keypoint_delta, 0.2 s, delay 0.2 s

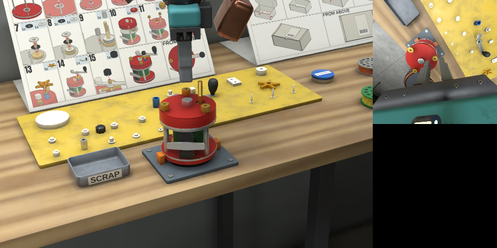R -14 369 921, 0 100 0, -6 0 100, 23. Base. Camera 515, -1 45 89, 100 3 0

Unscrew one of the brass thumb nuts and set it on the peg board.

R500506500500499500500499500 B500500500
